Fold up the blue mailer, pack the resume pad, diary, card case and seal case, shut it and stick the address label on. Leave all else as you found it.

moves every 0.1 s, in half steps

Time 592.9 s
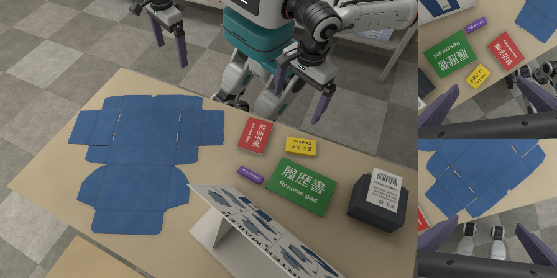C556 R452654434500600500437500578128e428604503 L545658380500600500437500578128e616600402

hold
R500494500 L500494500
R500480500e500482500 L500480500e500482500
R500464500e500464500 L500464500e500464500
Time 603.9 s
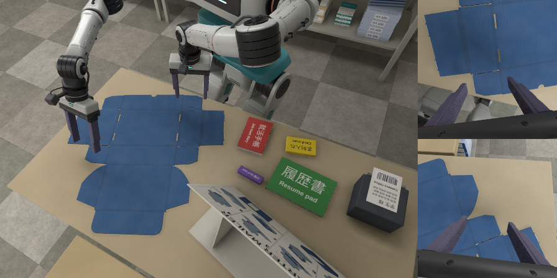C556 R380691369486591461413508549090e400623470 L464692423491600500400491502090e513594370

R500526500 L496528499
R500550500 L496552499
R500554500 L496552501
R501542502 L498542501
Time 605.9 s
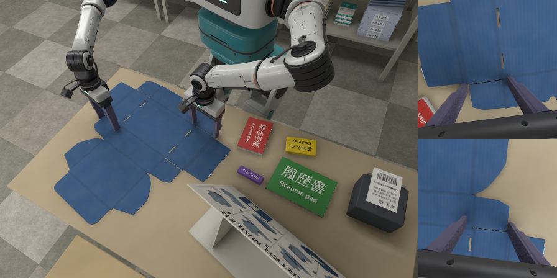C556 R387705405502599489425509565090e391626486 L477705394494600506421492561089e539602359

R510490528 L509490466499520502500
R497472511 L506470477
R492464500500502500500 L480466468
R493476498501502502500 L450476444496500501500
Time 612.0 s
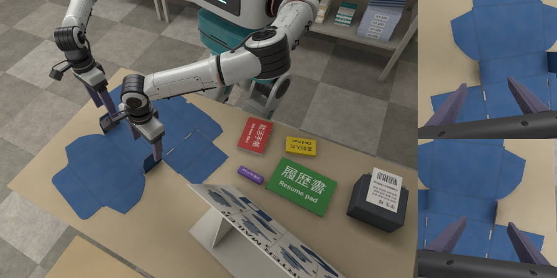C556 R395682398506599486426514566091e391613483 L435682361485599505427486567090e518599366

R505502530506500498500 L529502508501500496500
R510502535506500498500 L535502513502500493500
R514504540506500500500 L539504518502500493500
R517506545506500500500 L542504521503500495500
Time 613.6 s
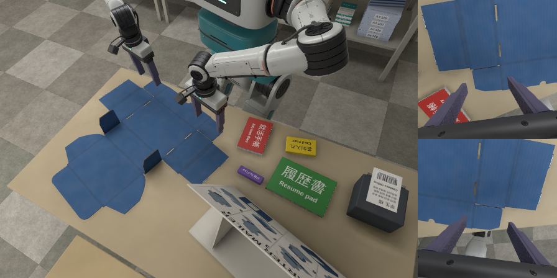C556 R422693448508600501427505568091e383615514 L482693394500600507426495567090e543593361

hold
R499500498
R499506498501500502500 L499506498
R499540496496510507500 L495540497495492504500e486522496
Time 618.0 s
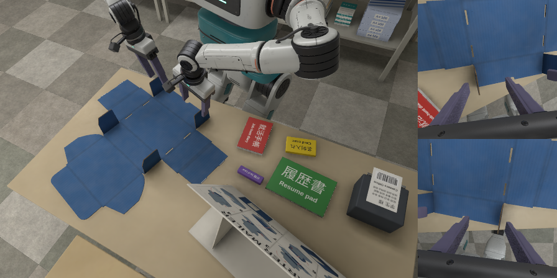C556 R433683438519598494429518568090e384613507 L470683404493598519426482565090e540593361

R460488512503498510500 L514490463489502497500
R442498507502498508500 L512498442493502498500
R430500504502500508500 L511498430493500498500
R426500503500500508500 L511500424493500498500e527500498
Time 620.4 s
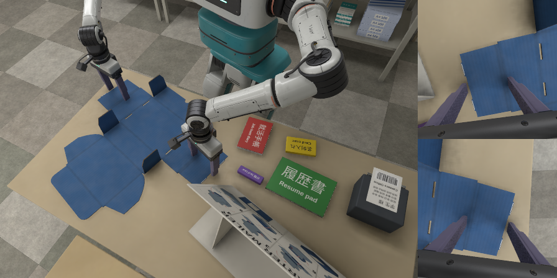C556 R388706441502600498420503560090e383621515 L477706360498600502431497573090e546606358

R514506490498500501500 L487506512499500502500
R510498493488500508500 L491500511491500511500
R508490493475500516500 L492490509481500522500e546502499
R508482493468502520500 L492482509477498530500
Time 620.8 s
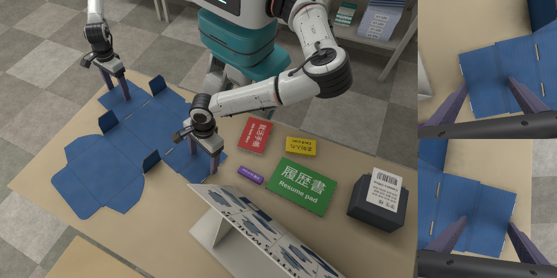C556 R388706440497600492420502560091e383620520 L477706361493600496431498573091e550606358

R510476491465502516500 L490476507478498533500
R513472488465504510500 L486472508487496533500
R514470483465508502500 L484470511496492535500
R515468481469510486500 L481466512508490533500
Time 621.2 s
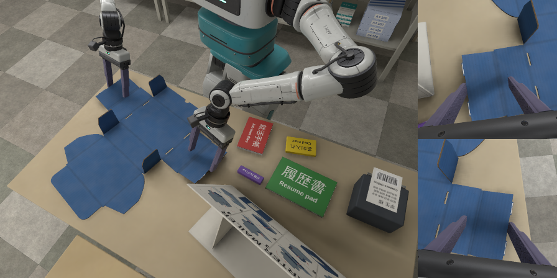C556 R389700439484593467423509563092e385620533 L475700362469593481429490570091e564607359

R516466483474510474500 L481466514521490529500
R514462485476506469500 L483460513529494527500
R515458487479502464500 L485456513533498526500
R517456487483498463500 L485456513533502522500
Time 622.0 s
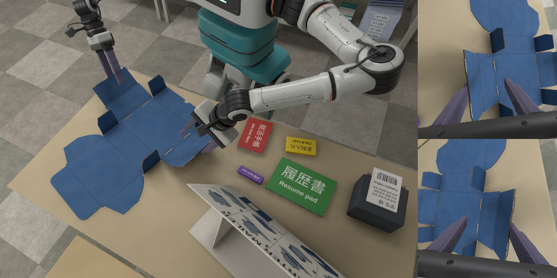C556 R396682433525585453436551558078e386618539 L469683368451585519435450557072e574608362

R533460476525482484480e481476414 L472460531519518478486e418468482
R533462472521488494500 L468462532509512481500e424462489
R537466468513496502488 L464464533500506487488e438466495
R543472462509500508500 L459472539495502489500e441470498
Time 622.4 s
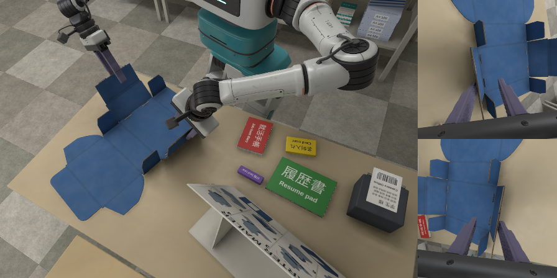C556 R403675428535588468434547559048e383613523 L463675374465589530434453559048e559601359

R548480459509500508496 L452480543493500492496e432472501
R552490451506500505500 L443490548494500495500
R556498448 L442498550
R553506453 L449506546
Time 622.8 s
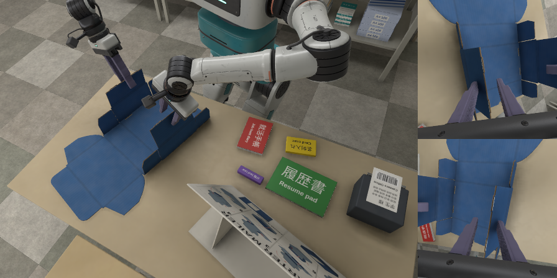C556 R415671417530591473432540561043e384610509 L450672385470592527432460561042e544596360

R543510462 L459510537
R525508478 L473508522
R505504494501500502496 L495502504500500500496
R470492525507500508500 L530490473493500492500e518480503
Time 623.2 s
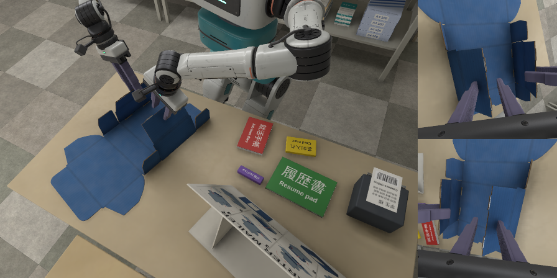C556 R421673412530592473432540562043e385610503 L444673390470592527432460561042e537596361

R439482555513498517494 L563482444485500484494
R425484570516500520500 L577484434482500480500
R424486568518500520504 L577486434482500480500
R438472553518500518500e503468512 L561474445484500480504
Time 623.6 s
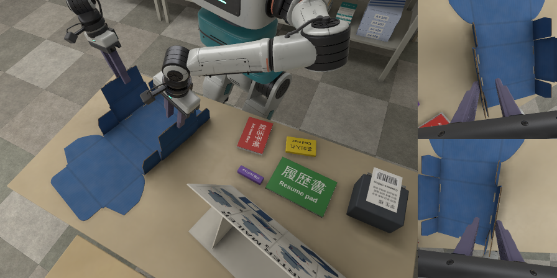C556 R408670423519597482428526565037e384606510 L457670379481597517428475565036e545591362

R455458538517500516500 L545460460486500481500
R477470521512500511500 L525470480490500488500
R494490508 L508490493
hold
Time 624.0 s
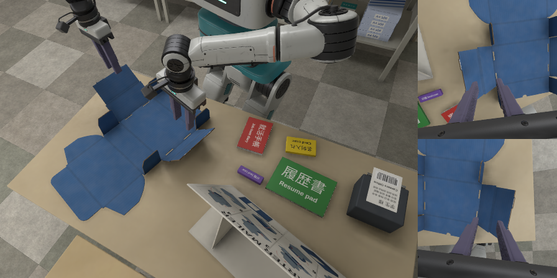C556 R400664430509599492426512567041e385601510 L465664372491599508426488566040e546587363

hold
hold
hold
R508500491498500499474 L501500502501486498540e497488505
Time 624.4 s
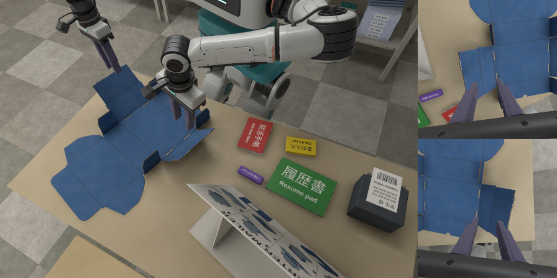C556 R401664430509599492426512567041e385601510 L465664372491599508425488565040e546587363

R518500482494500495500 L500500506501472496540
R531500470494500493500 L500500513500466494540
R544500458496500493500 L501502518502466493540
R556500448496500495500 L502504520502466493526
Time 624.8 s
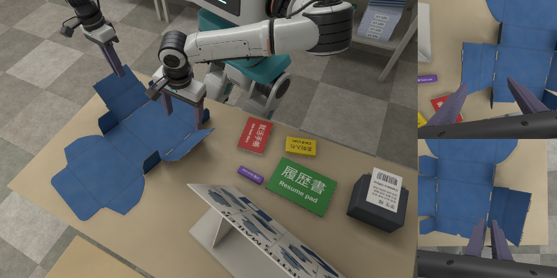C556 R408664422514598488427518566015e385601506 L465664375494600507410491544096e544584364

R560500443494500495500 L501504525502466493500
R562500442494500493500e513498446 L502504529500468494500
R560502443494500493500e516496447 L503504530500468494500
R555500446494500495500 L503504530503466495500
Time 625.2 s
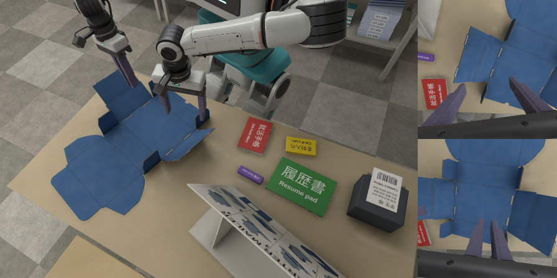C556 R422664410518597485428523565015e388601493 L466665381497600506402496519096e540581366

R549500454494500493500 L505504530503466495500
R536500467494500493500 L506506529502468493500e488484510
R521500479494500495500 L506506527502468493500e487482512
R510504491495500497500 L507506525501466496500
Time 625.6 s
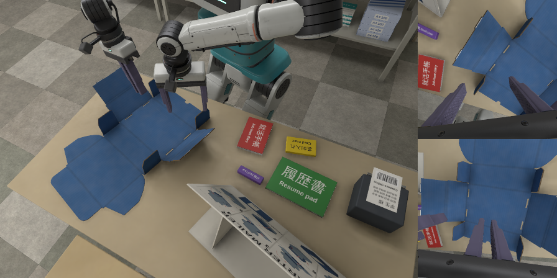C556 R429664403521596482429528564015e391602487 L467666387500600507400500497096e538578368

R505510496 L509510524501466496500
R502516499 L509512524500468494500
R500524500 L511514524500468494500
R498532501 L511518524500466494500
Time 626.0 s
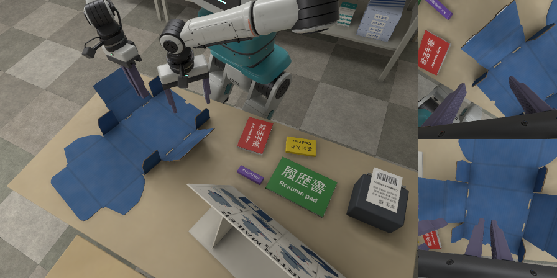C556 R429668403522596481429529564015e390604487 L469669393502600507405504468096e536575370

R498536501 L513520523501466496500
R500542500 L514522525499468496500
R500546500 L514524527499468496500
R500552500 L516526527500466494500
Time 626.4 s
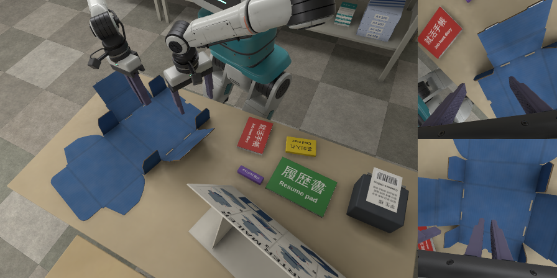C556 R429678403522596481429529564015e390608487 L472674399504600507417507445096e534574371

R500554500 L516528525500466494500e490510495
R500556500 L516530525501466496500e491514492
R500552500 L517528524501468496500e494512493
R500534500 L511516516501482496500e494510495
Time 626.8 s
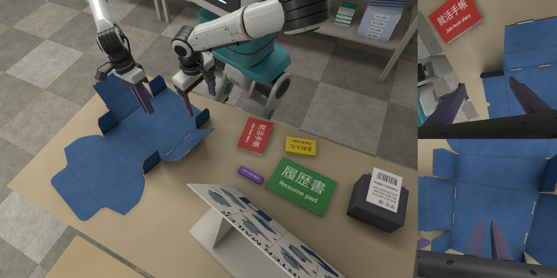C556 R429690403522596481429529564015e390614486 L476681404506599509433511426096e532576370

hold
L500500500500500500500
hold
hold
hold
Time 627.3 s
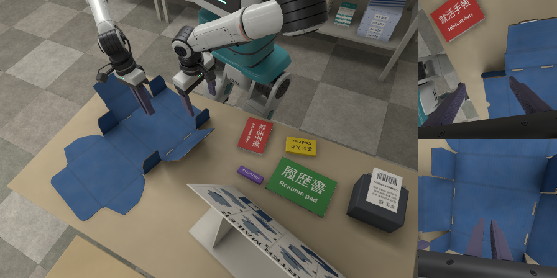C556 R429690403522596481429529564015e390615486 L476681404506599509434511426096e531577370

R502524499 L501530498
R502546499 L505558494502500499500e489548478
R501554498e504520493 L502562493e490556474
R501550498 L498554492502498499500e490550480
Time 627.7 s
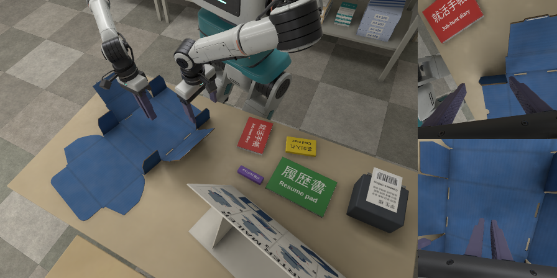C556 R429697403522596481429529564015e390618485 L477689403507599510434512426096e529584367

R502544499 L496546493e491546484
R500540500 L493538492e489538491
R500532500 L488526487499500502500
R501532502500498500500 L485516484497500503500
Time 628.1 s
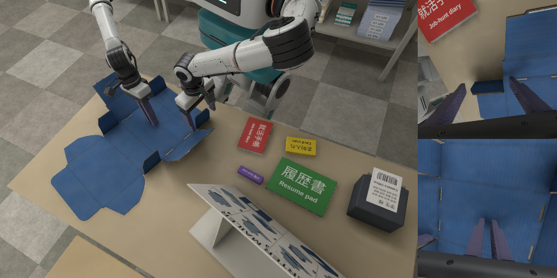C556 R430705402521596480429529564014e391622484 L475699401506599510434512426096e527592364

R501532502 L484500482497500503500
R501532502 L484484482497500503500
L483470478497500503500
L478464475497500503500
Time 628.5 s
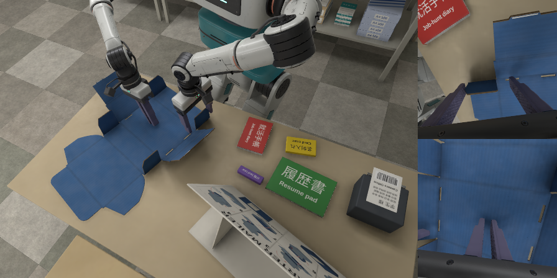C556 R429705402521596480429529564014e391622484 L472696398504600508434509425096e528591365

L470464467495500504500
L464466461492500507500
L458472456492500509500
L450480450492500509500
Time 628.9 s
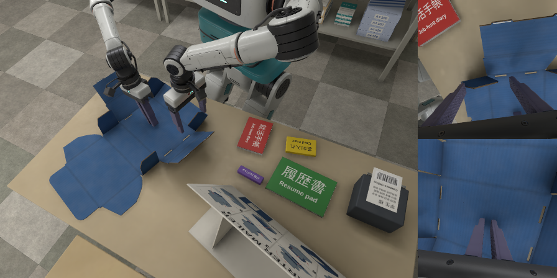C556 R429705402521596480429529564014e391622484 L466688392501600504433504425097e529588365

L447494447
L445506447
L448524449e468516505
L457534454
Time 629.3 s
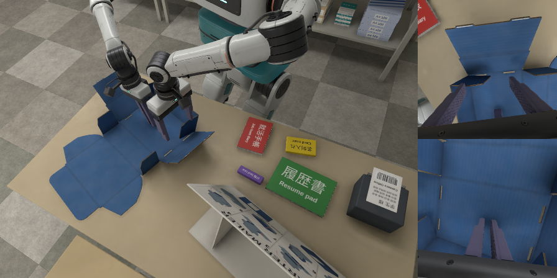C556 R429705402521596480429529564014e391622484 L455686382500600503433502425096e523590366

L477534471
L492520488
L504482491
L504448484497500503532
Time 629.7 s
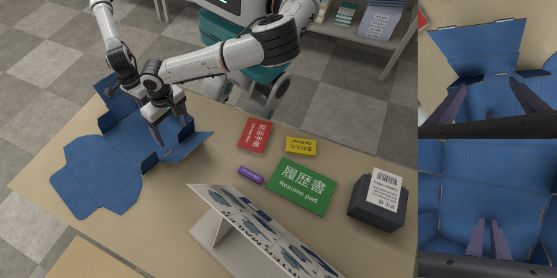C556 R429705402521596480429529564014e391622484 L453686378500600503433502425096e522591366

L489452476493500506500
L477484471493500506500
L462502457495500504500
L450508444495500504500
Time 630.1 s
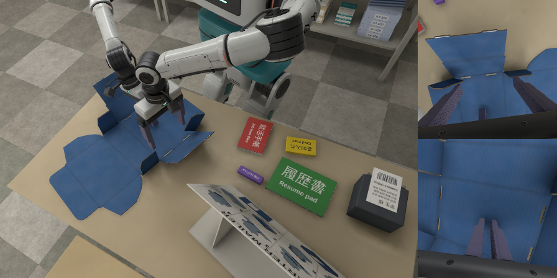C556 R429705402521596480429529564014e391622484 L449680371496600498434496425123e522590367

L437510433493500506500
L431512428493500506500
L455510453
L482506482
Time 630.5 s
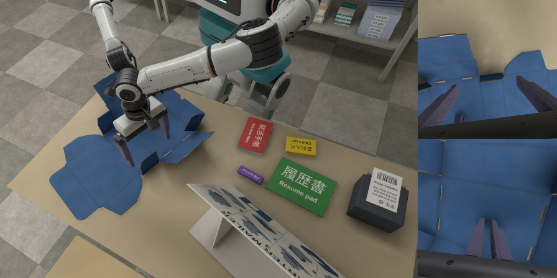C556 R429705402521596480429529564014e391622484 L437682359494600495434492426127e513596369

hold
hold
hold
hold
L499504496
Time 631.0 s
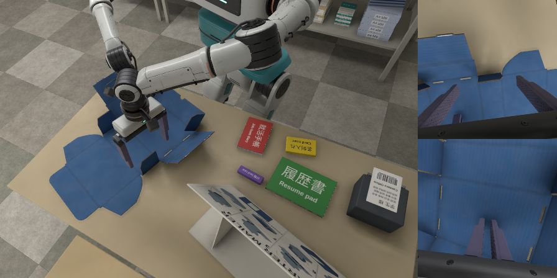C556 R429705402521596480428529563014e391622484 L436682358493600495434491426127e513596369

L496506495
hold
hold
hold
